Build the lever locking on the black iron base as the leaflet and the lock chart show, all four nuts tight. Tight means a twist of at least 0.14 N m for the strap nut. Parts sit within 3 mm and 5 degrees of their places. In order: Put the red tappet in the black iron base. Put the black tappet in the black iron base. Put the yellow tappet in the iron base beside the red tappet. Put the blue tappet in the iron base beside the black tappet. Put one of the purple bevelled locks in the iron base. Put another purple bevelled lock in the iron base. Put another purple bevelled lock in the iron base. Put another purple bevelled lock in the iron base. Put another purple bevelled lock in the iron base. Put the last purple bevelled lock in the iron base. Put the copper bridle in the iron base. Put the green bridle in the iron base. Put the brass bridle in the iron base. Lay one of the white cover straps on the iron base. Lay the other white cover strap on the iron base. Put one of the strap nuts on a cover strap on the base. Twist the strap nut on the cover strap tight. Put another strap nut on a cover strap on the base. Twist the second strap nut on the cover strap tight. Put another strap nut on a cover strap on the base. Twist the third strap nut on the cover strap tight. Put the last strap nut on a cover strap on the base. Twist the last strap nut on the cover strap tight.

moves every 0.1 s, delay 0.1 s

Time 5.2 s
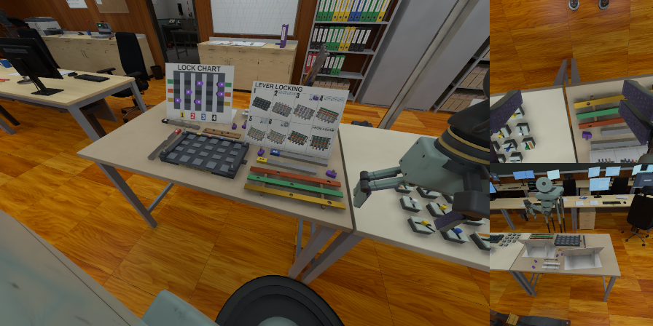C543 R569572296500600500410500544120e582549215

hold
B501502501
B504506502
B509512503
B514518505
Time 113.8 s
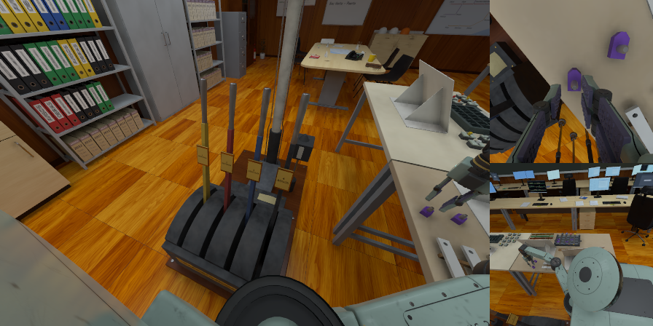C543 R653614329500600501554501416028e593566263

R500519498
R499510500
hold
R500500500
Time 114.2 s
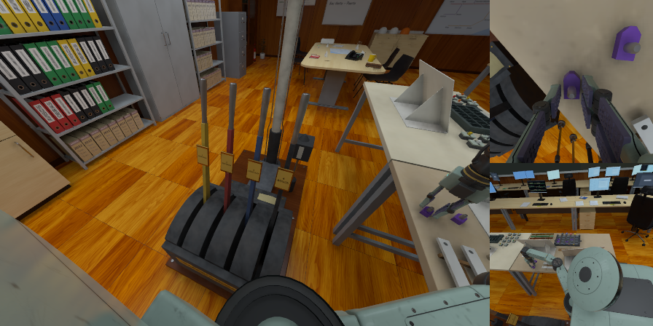C543 R653621328500600501554501416028e594570260

hold
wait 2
R500500500500500500472
hold
hold
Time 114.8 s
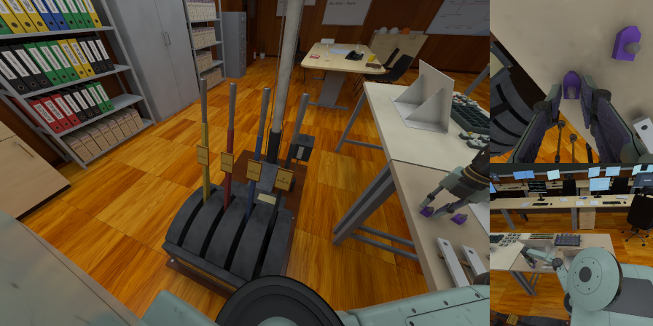C543 R653621328500600501554501416024e594570260

hold
hold
hold
hold
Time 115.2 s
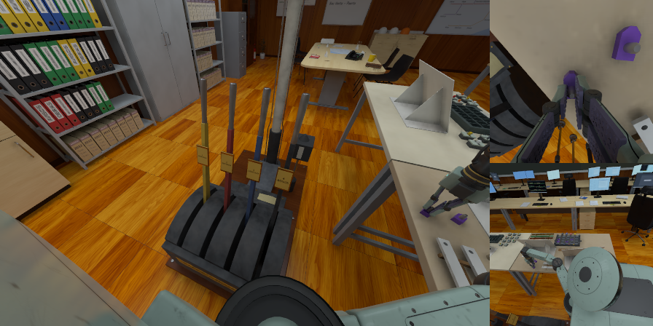C543 R653621328500600501554501416010e594570260

hold
hold
hold
hold
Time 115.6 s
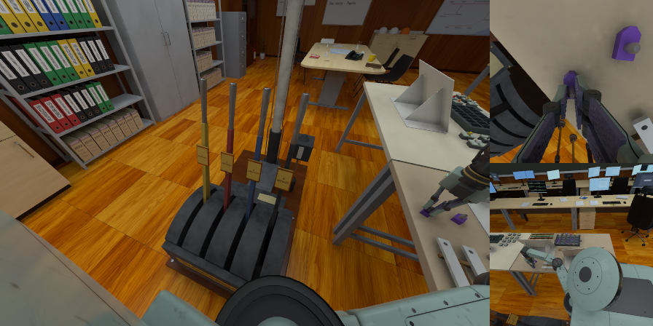C543 R653621328500600501554501416009e594570260

hold
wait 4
R498489500
R495478501
R482467506500497500500
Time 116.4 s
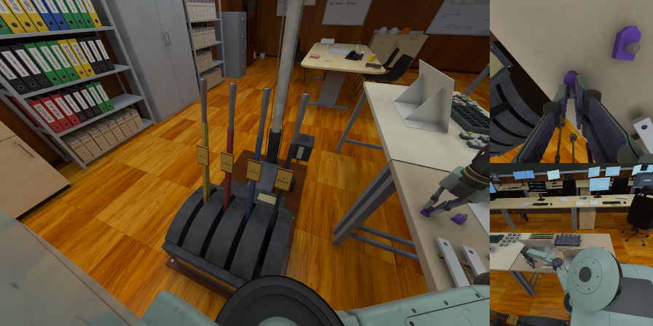C543 R652620328499600501554501416009e593569260

R468465511499493500500
R454471516499490500500
R445483518500488500500
R439491514500487501500
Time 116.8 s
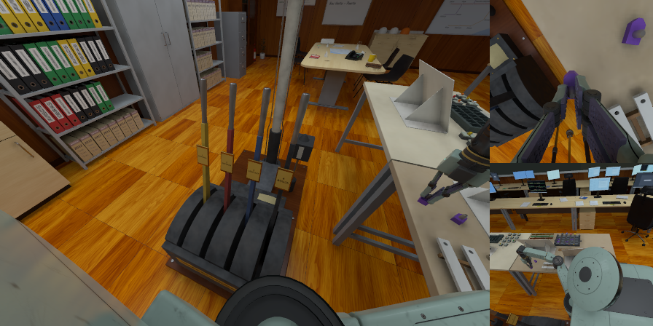C543 R640606332501600500560500420009e593563257

R437493507500485501500
R440494491500485501500e498488472
R442496476500484501500e496488462
R447496464500484502500
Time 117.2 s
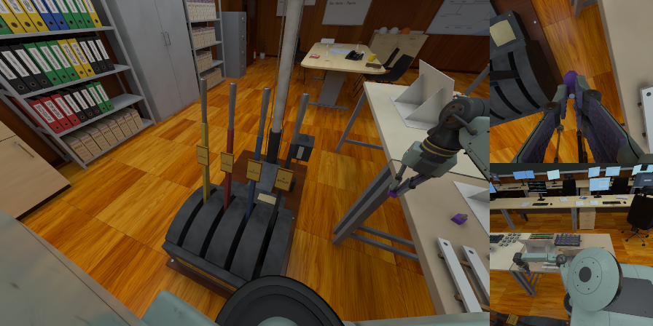C543 R615603335502600500576499434009e592559248

R452497458499484502500
R454497455499485502500
R453497454499486502500
R455497455499487501500e486498456
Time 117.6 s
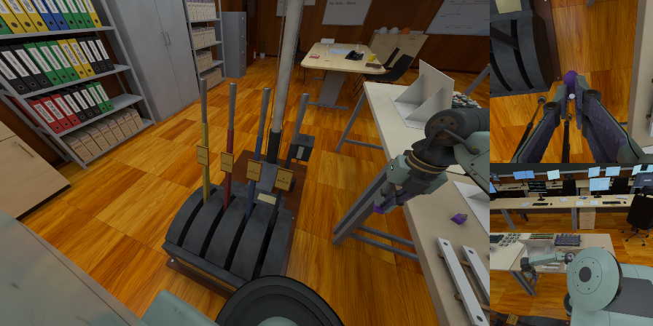C543 R594602318501600501588499453009e589557229

R458498458499489501500e481488458
R466498467499492501500e483489467
R476498477500495502500e489496478
R487499488
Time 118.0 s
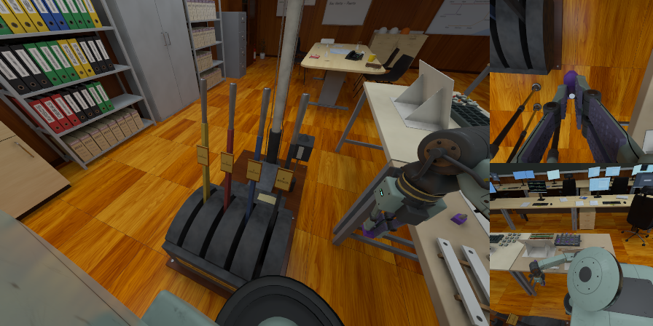C543 R577601302501600500594499467009e583555212

R496500496499499501500
hold
hold
hold
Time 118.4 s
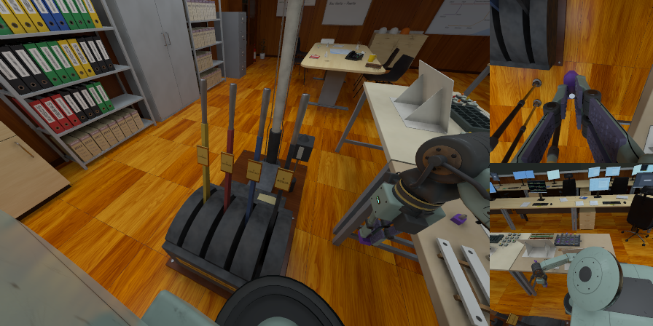C543 R574601298500600500595500470009e581555210

B496499499
B491498499
R500499499501500500500 B484497498
B478496497
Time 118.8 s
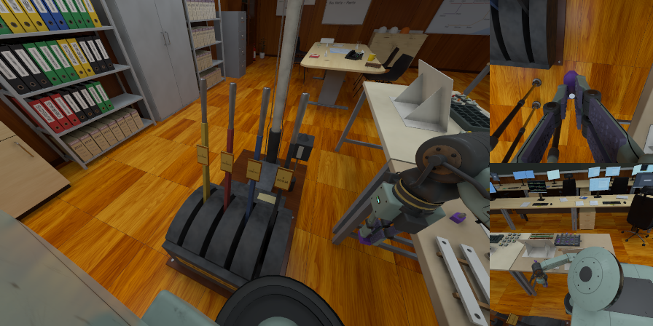C543 R574601298500600499595500470009e581555210

B471495496
B465493496
B459492495
B454491494
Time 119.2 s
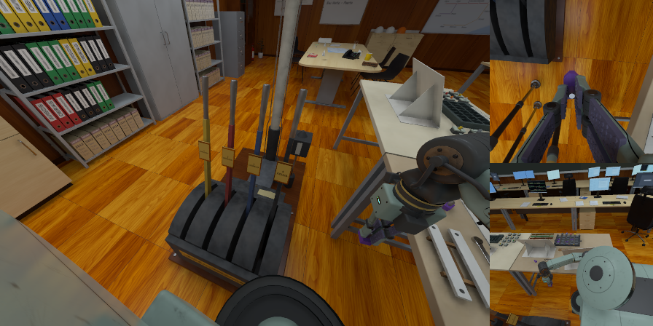C543 R574601298500600500595500470009e581555209

B449491493
B444490492
B440489492
B436488491
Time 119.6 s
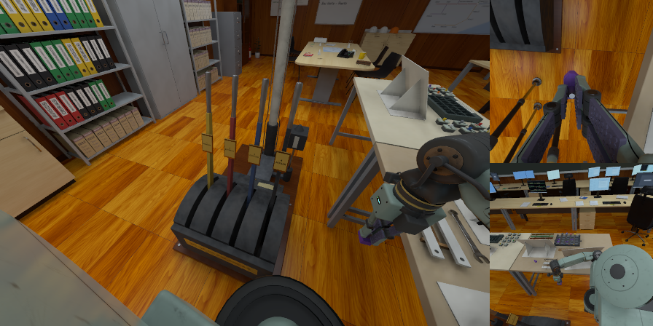C543 R574601298500600500595500470009e581555209

B433487491
B431487491
B430487491
B426486490
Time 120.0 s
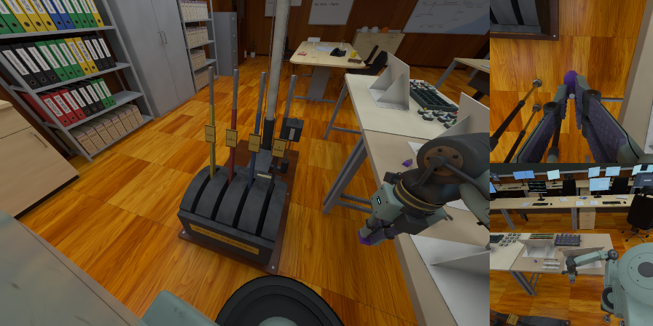C543 R574601299500600500595500470009e581555209

B426486490
B426486490
B425487490
B427487490
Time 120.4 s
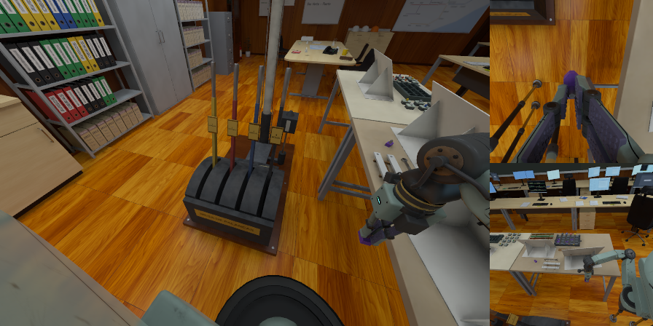C543 R574601298500600500595500470009e581555209

B428487490
B429487490
B431487491
B435487492
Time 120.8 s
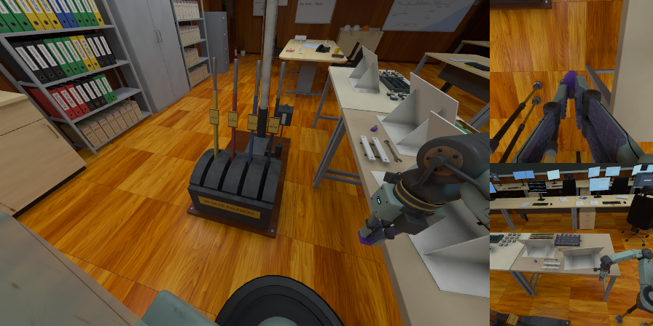C543 R574601298500600500595500470009e581555209

B440489492
B444490492
B449490493
B453491494
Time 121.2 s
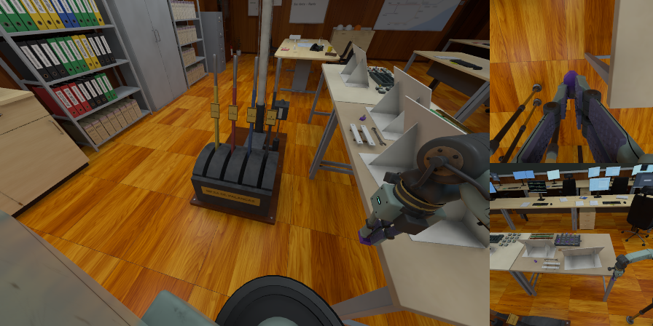C543 R574601298500600500595500470009e581555209

B458492494
R500500501 B464493495
B470494496
B477496497
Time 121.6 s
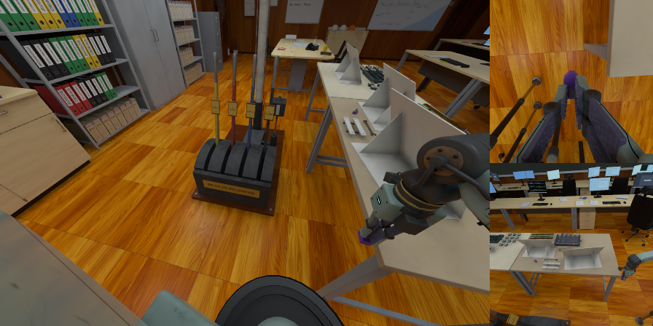C543 R574601299500600500595500470009e581555209

B483497498
B489498499
hold
hold
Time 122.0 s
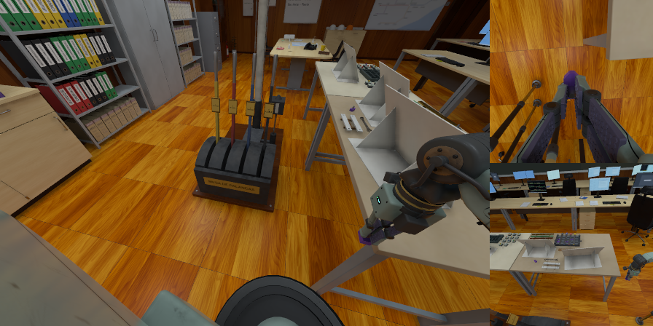C543 R574601299500600500595500470009e581555210

hold
hold
hold
hold
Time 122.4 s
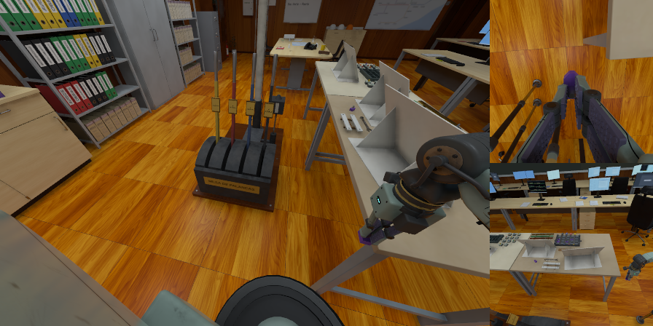C543 R574601299500600500595500470009e581555210

hold
B501499500
B503497499
B505493497
B508490496
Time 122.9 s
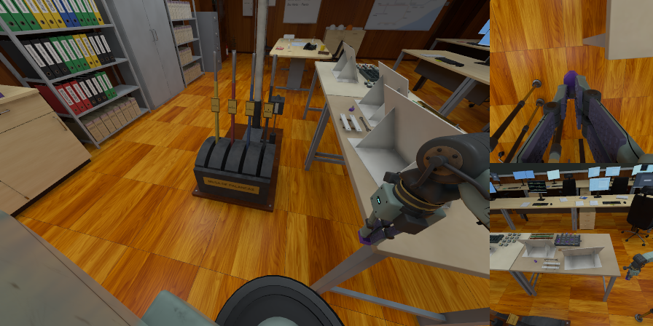C543 R574601299500600500595500470009e581555209

B511486495
B514482493
B516479492
B518476491
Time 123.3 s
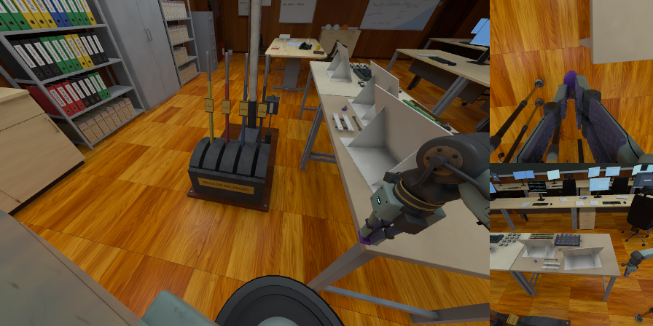C543 R574601299500600500595500470009e580555209

B521473490
B523470489
B525467487
B527464486
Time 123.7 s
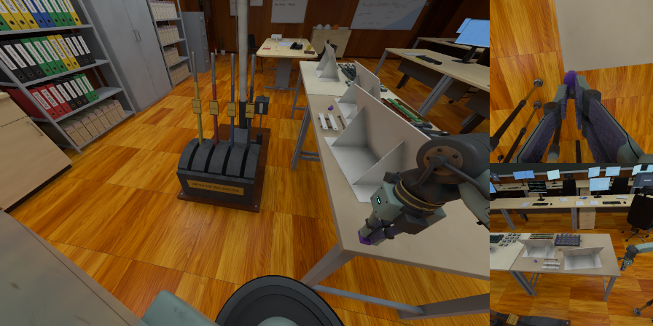C543 R574601299500600500595500470009e579555209

B529461485
B530460485
B532458485
B533456484
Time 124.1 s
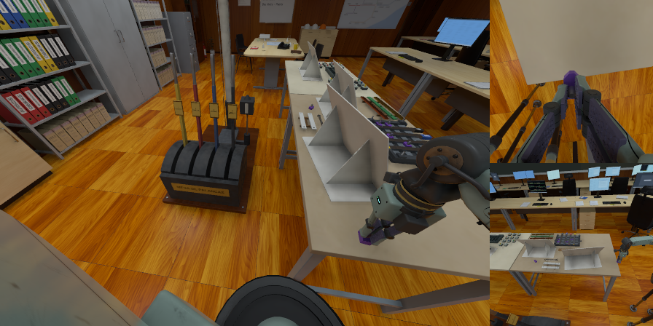C543 R574601299500600500595500470009e579555210

B534455483
B534454482
B534454483
B535453483
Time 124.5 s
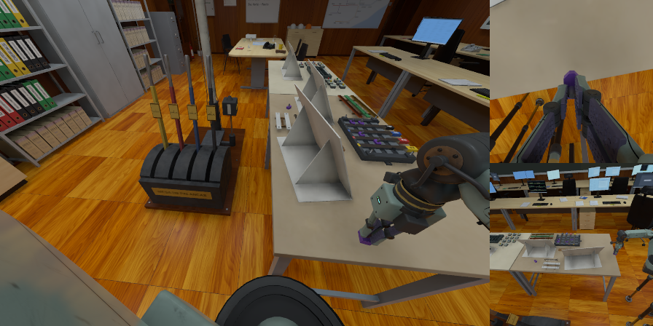C543 R574601299500600500595500470009e578555210

B536453483
B536453482
B535454482
B534454482
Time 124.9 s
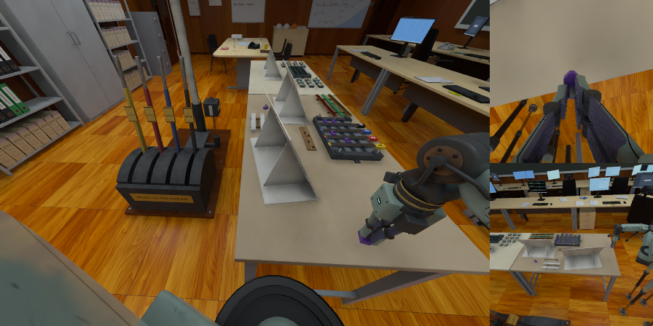C543 R574601299500600500595500470009e578555209

B534455483
B533457484
B532458484
B530460485
